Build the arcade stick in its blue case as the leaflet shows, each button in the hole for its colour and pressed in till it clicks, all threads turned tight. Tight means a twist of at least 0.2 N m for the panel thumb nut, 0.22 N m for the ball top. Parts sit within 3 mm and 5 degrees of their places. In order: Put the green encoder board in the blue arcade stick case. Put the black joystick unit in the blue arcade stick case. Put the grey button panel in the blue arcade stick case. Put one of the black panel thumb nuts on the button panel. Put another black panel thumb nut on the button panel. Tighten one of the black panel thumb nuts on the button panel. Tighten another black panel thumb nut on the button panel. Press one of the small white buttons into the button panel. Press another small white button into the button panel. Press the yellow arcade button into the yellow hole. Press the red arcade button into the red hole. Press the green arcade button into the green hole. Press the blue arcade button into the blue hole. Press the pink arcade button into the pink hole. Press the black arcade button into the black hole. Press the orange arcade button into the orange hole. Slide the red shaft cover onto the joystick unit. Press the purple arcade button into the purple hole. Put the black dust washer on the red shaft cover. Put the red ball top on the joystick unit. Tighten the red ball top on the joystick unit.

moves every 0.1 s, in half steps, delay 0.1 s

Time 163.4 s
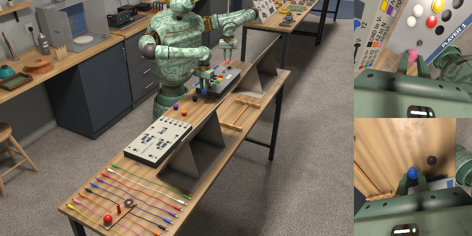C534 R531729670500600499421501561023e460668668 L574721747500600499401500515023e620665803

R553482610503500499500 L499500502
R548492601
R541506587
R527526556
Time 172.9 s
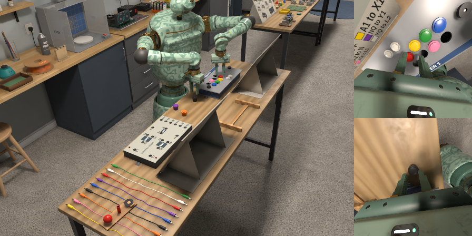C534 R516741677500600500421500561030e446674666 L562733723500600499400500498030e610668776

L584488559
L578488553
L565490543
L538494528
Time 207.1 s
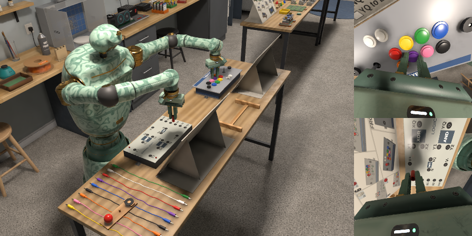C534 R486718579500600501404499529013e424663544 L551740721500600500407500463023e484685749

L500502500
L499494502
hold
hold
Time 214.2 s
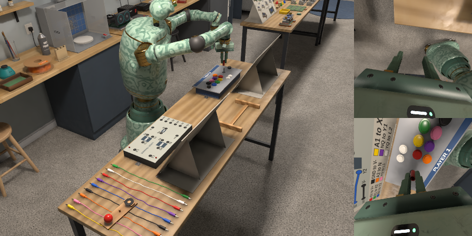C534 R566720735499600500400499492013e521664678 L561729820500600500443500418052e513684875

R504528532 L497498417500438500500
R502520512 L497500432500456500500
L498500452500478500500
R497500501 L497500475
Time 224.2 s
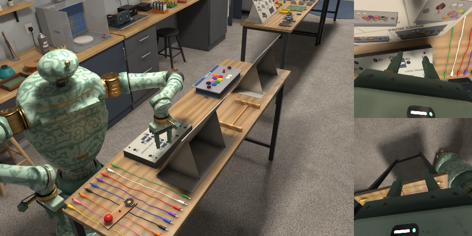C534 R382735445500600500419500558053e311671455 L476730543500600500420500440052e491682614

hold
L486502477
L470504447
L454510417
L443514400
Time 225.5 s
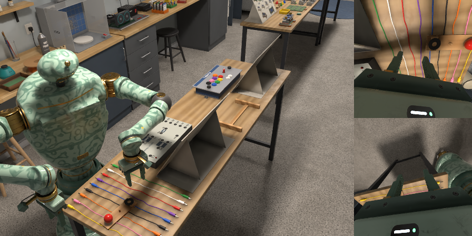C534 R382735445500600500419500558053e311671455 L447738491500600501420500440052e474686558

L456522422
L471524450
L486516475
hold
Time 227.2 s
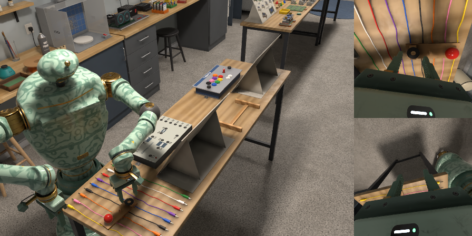C534 R382735445500600500419500558053e311671455 L442744478500600500420500440052e463689548

L497514501
L497530501
L497534501
L498526499
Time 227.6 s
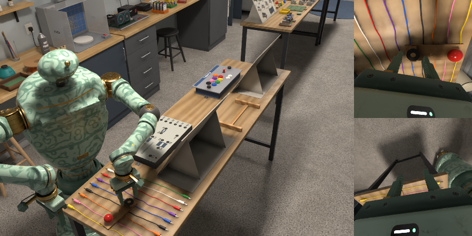C534 R382735445500600500419500558053e311671455 L442748478500600500420500440052e463691548

L497514501
L499504502
hold
hold
L500498500501500498460
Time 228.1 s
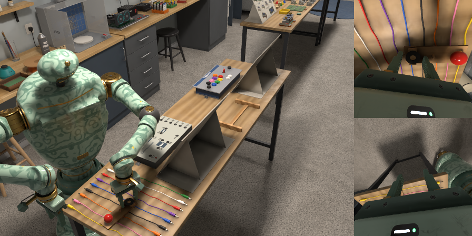C534 R382735445500600500419500558053e311671455 L442751478500600500420500440052e463694548

L499498502501500498460
L499500502500500500460
hold
hold
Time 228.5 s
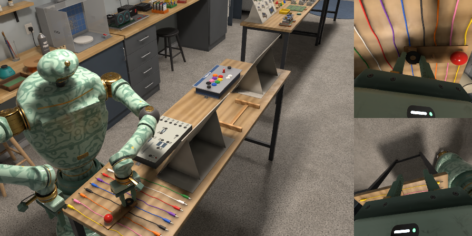C534 R382735445500600500419500558053e311671455 L442751478500600500420500440036e463693547

hold
R524498510 L498480516
R551496518 L496462537
R578496527 L493456566
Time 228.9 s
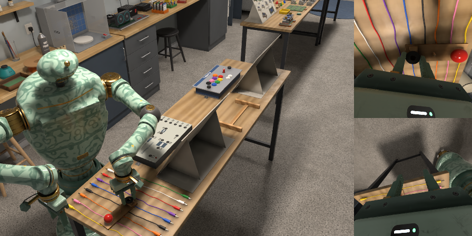C534 R385735446500600500419500558053e313671455 L441748480501600500420500440036e464693548

R591500530 L489460588
R597502532 L489464599
R599502533 L489464599
R595502532499500497500 L489468588
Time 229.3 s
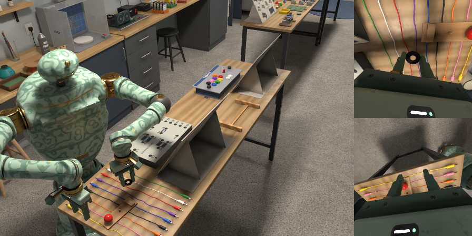C534 R404735452499600500419499558053e331671456 L439740499501600499420500440036e475686560

R587506530 L490476569e525484540
R566514522 L493488538
R545518516 L499496514
R523512507 L499498504
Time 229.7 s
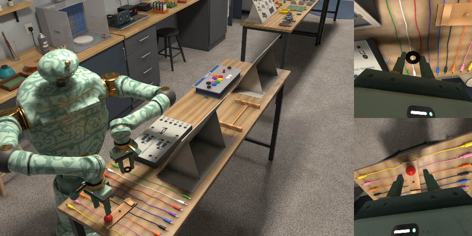C534 R421737457499600500419499558053e349673461 L438736510500600500420500440036e481682568

hold
hold
hold
hold
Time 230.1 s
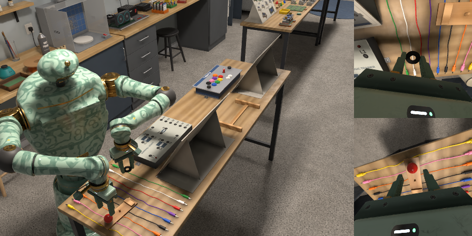C534 R423738458500600500419500558053e352675463 L438736511500600500420500440036e481682568

R498516499 L513484499
R499532497 L529468499
R499536497 L544456498500498500500
R499532497 L553450497
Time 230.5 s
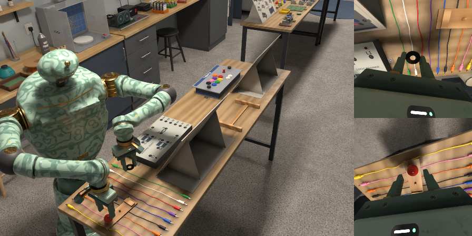C534 R423743457500600500419500558053e352677462 L442732510500600500420500440036e482680570

R498528499 L546454497
R497526501 L536464497
R500524500 L520480499
R500522500
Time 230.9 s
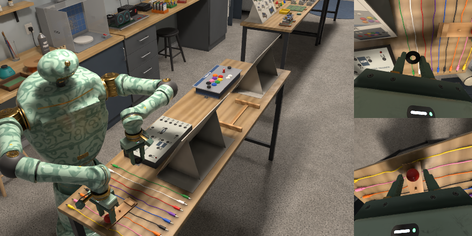C534 R423749457500600500419500558053e352681462 L451723509500600500420500439036e483675574

R497512501
R497504501
hold
hold
R500498500500500500460
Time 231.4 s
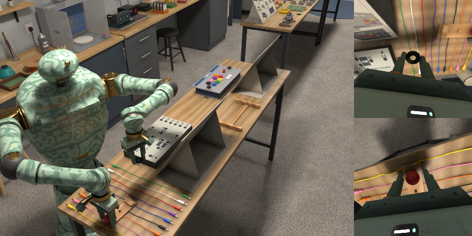C534 R423751457500600500419500558053e352682462 L451723509500600500420500439036e483674574

R500498500500500500460
R499498502500500500460
R499498502500500500490
R500498500500500500490
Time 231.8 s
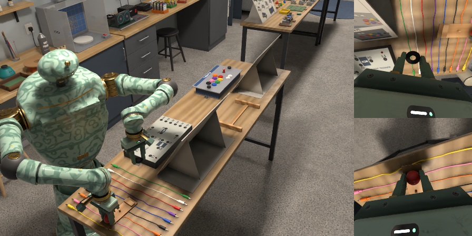C534 R423751457500600500419500558034e353682462 L451723509500600500420500439036e483674574

R500498500500500500490
hold
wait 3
R494476500
R487454499498496499500
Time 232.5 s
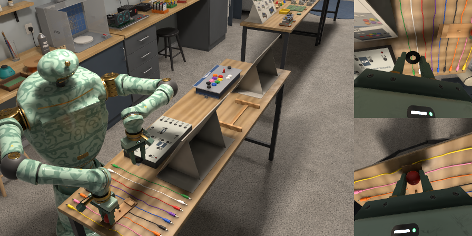C534 R423751457500600500419500558034e353682462 L451723509500600500420500439036e483674574

R477444499498476499500
R467448497500452500500
R455450495502436501500
R447452494501426503500
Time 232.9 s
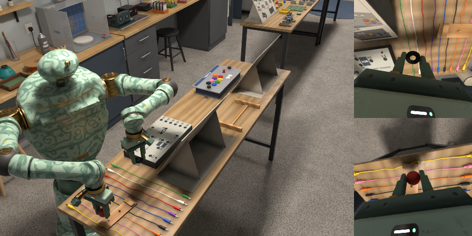C534 R418741456501600499409501543034e347675460 L451723510500600500420500439036e483674574

R442452494499424502500
R441452496499422502500
R439452495499422502500
R440454493501424503500
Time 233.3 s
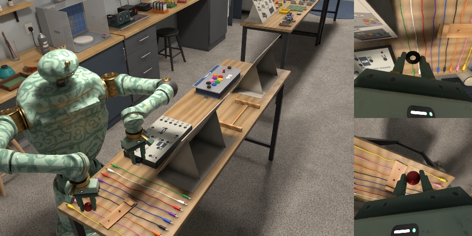C534 R406731455501600499401501487034e335667458 L451723509500600500420500439036e483675574

R445458493501430503500
R454464497499442502500
R472478500499464502500
hold
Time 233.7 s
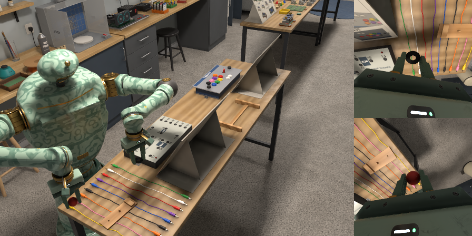C534 R395722454501600499420500440034e323661458 L451723509500600500420500439036e483675574

R500498500 L500500500
hold
hold
B498505503
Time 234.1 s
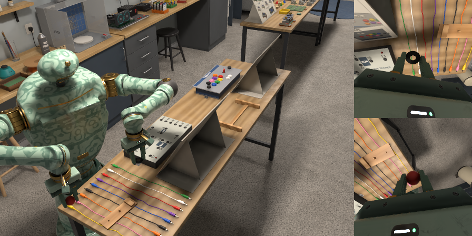C534 R394721454500600500423500436034e323660458 L451723509500600500420500439036e483675574

B495515508
B491526514
B487535519
B484542522
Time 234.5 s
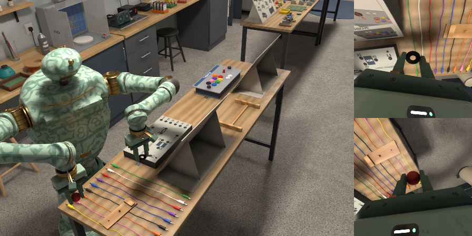C534 R400722460500600500425500434034e329660463 L456723517501600501422501438036e487674582

B483547525
B482549526
B482549526
B483547525
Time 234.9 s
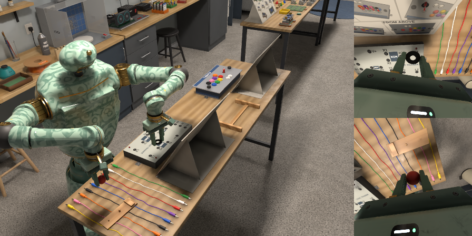C534 R420721482500600500430500429034e349660480 L472723543500600500427500432036e498675610

B486540522
B488533517
B492523512
B496513507
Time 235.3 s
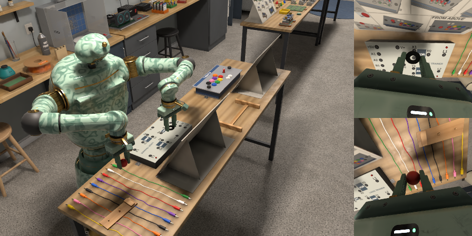C534 R437721503500600499434499425034e366660496 L485723567500600500431500427036e506675636

B498507504
B498512506
B496523511
B494534517
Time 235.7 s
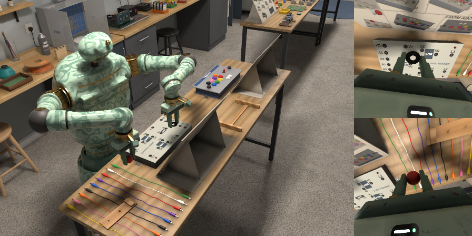C534 R441722509500600500436500423034e371660501 L488723573501600501433501426036e508675643

B492543522
R499498502500500500500 B491549525
B491552526
B491553526
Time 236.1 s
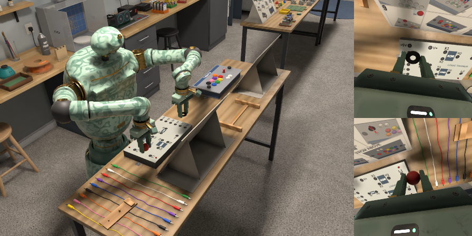C534 R459721529500600500441500419034e388660516 L501723597500600500437500422036e517675667

B491551525
B492545522
B493537518
B495527513
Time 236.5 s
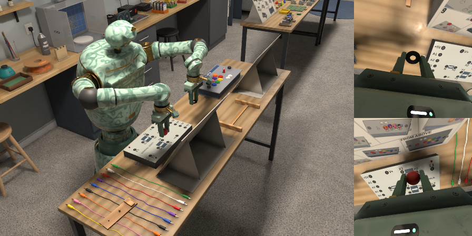C534 R478721555500600500447500415034e408660536 L515723625500600500443500418036e525675696

B498515508
B500508504
B500513506
B500525512
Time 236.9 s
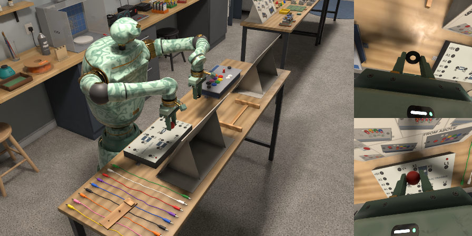C534 R484721564500600500449500414034e416660544 L520723636500600500445500416036e528675707

B500538519
B499547524
B499554526
B499556527
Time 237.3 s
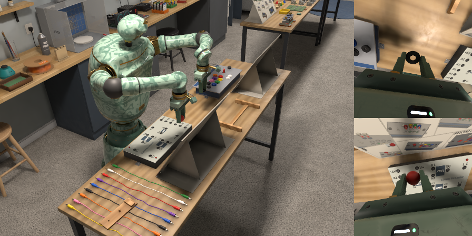C534 R498722582500600500454500411034e430660558 L530723655500600500450500413036e534675727

B499556528
B500552526
B500545522
B500534517
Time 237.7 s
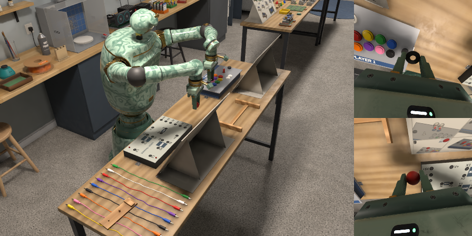C534 R517721611500600500461500408034e452660582 L543723687500600500457500410036e542675759

B500522510
B500511505
B502511506
B504522511
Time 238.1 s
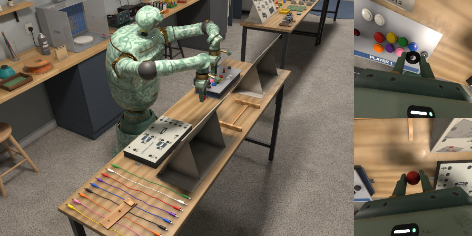C534 R525721625500600500464500407034e461660593 L548723701500600500460500408036e544675773

B506536518
B508547524
B509554527
B509558529
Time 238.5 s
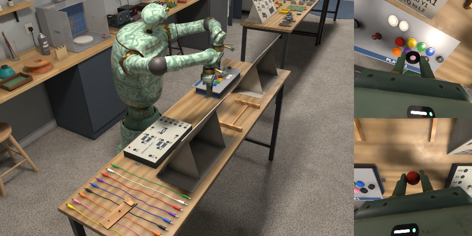C534 R538721642500600500469500405034e475660607 L557723720500600500465500406036e549674791

B509557529
B508553527
B507545522
B506533516
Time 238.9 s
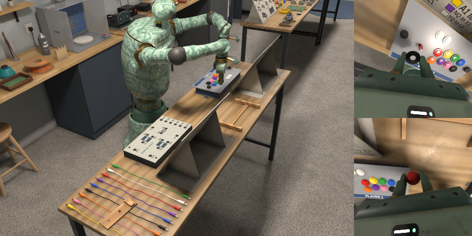C534 R556721674500600500477500403034e497660634 L569723753500600500473500404036e555675823

B504519510
hold
hold
hold
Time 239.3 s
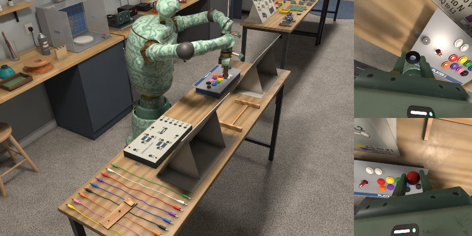C534 R563721686500600500480500402034e505660644 L573723766500600500476500403036e557675836

hold
hold
hold
hold
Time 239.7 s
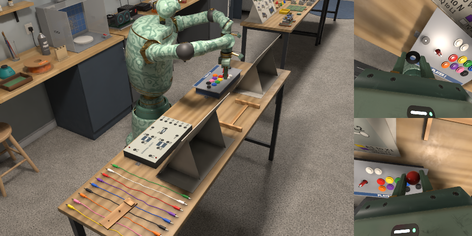C534 R563721686500600500480500402034e505660644 L573723765500600500476500403036e557675835

hold
hold
L497500471
L495502438
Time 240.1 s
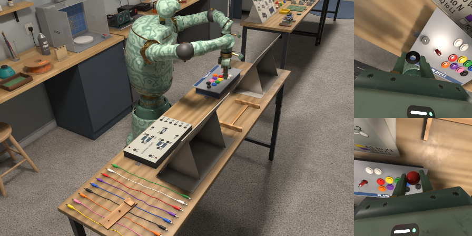C534 R563721686500600500480500402034e505660644 L573723765500600500476500403036e557675835

L494508412
L495516403
L495524421
L495528448
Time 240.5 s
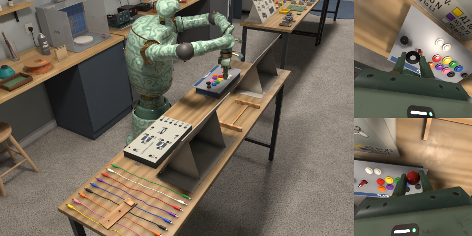C534 R563721686500600500480500402034e505660644 L572726746499600501476501403036e559674819

L496520477
hold
hold
hold
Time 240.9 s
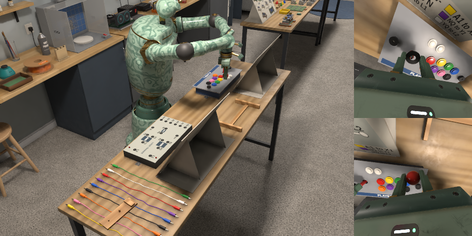C534 R563721686500600500480500402034e505660644 L571729742500600500476500403036e559677813

hold
L495502502499500497500
L488506504497500492500
L484510507496500488500
L483510506497500486500e501512513
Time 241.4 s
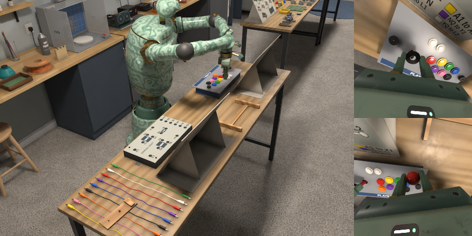C534 R563721686500600500480500402034e505660644 L570730742503600499476500403036e559677814

L490510503496500483500
L496512500495500481500
L497512501495500481500
L497510501497500481500
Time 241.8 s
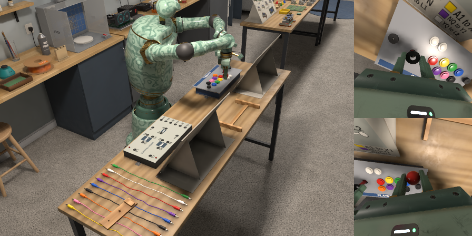C534 R563721686500600500480500402034e505660644 L568733742515599496476500403036e560680817

L500508500
L500506500
hold
L500502500
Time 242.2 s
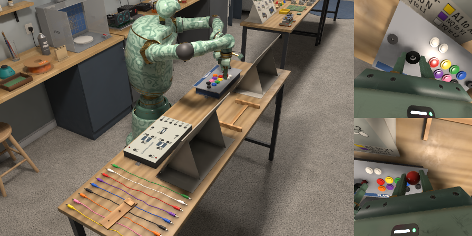C534 R563721686500600500480500402034e505660644 L568735742523597495476500403036e560681818

hold
L503500499
hold
hold
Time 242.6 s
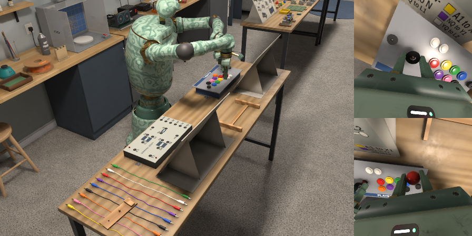C534 R563721686500600500480500402034e505660644 L569735742523597495476500403036e560681818

L500500500500500504500
L500500500502500512500
L500502500503500519500
L498502499506500524500
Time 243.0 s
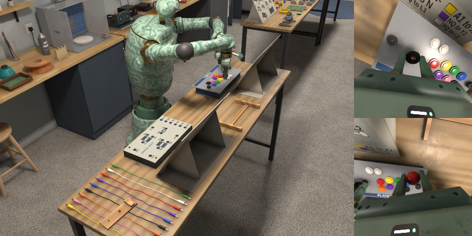C534 R563721686500600500480500402034e505660644 L569736742519598495476500403036e560681817

L497504501506500524500
L497504501504500521500
L497502501503500514500
hold
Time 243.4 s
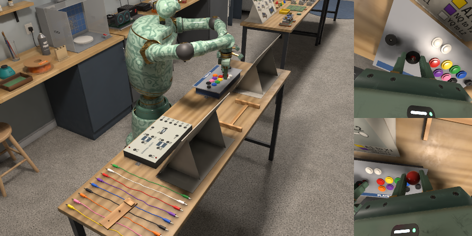C534 R563721686500600500480500402034e505660644 L569737742502600499476500403036e560682815

hold
L497508501501500498500
L497514501
L497516501
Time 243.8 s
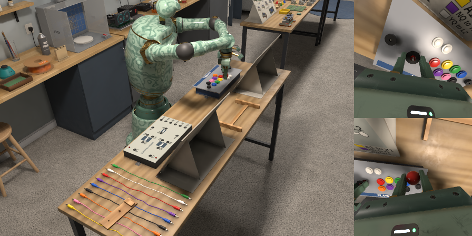C534 R563721686500600500480500402034e505660644 L569737742500600500476500403036e560682814

L497512501
L497510501
hold
L500502500
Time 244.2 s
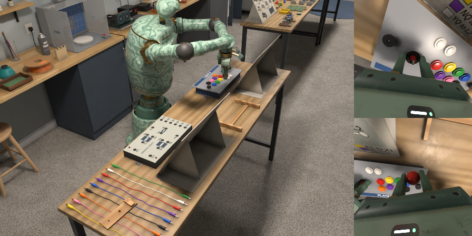C534 R563721686500600500480500402034e505660644 L569740743500600500476500403036e560684814

L500500500500500500510
hold
hold
hold
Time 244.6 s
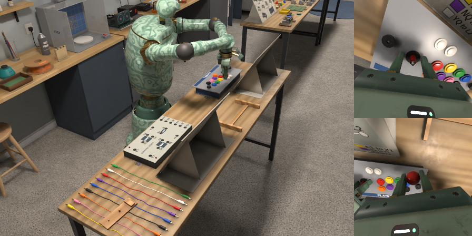C534 R563721686500600500480500402034e505660644 L569741743500600500476500403046e560685814

R500498504 L499494502500500500503
R502498527 L500470506
R506498554 L500446515
R512500582500498500500 L506440545
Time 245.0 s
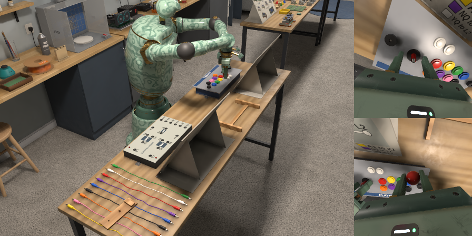C534 R563721690500600500480500402034e506660645 L569737743500600500476500403049e560683815

R514502600500496500500 L512448578500500500505
R515504607500496500500 L515468598e490488591
R515504607 L516486605e484506599
R515504607503498499500 L515498609
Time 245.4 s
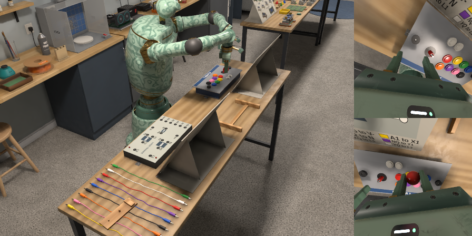C534 R567722711500600499483499402034e516660658 L571728760500600499476500403054e558677829

R516506605503496499500 L516502610502500501506
R514508600 L516504610
R512510593501496498500 L517508608
R510518571 L515512603
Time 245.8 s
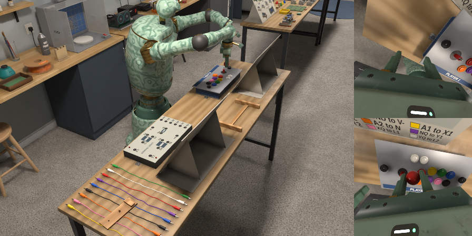C534 R571724732500600500485500401034e525662675 L575728783500600499476500403060e553679849

R507522546 L513516591
R503514520 L508524566
R500504504 L505530541
L501520520
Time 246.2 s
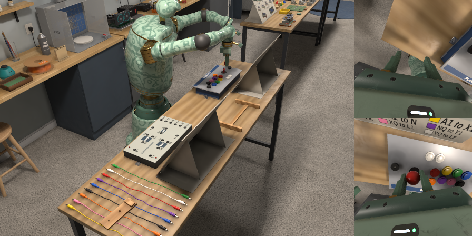C534 R572727741500600500486500401034e529664684 L578733800500600500476500403060e544682863

hold
hold
hold
R488502502
R480508503
